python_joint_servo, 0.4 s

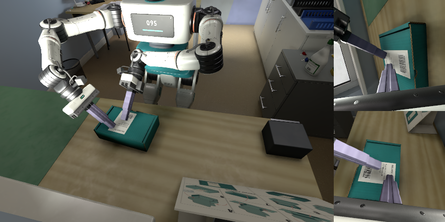R joints 96 31 -103 74 -53 59 -56, 560 -47 822, 1 58 -81, 100 -2 0, 0. L joints 90 12 -103 115 31 -94 17, 516 -7 830, 82 -1 -57, -57 1 -82, 0. Torso joints 221. Base. Camera 859 323 1335, -62 -25 -74, -31 95 -6
right.servo_j([1.679, 0.537, -1.799, 1.298, -0.920, 1.033, -0.984])
right.gripper.move(0.000)
left.servo_j([1.575, 0.206, -1.801, 2.013, 0.549, -1.635, 0.302])
left.gripper.move(0.000)
torso.move(0.221)
base.move(0.000, 0.000, 0.000)

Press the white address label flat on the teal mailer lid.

right.servo_j([1.665, 0.528, -1.807, 1.289, -0.926, 1.027, -0.987])
left.servo_j([1.546, 0.194, -1.837, 2.059, 0.513, -1.674, 0.357])
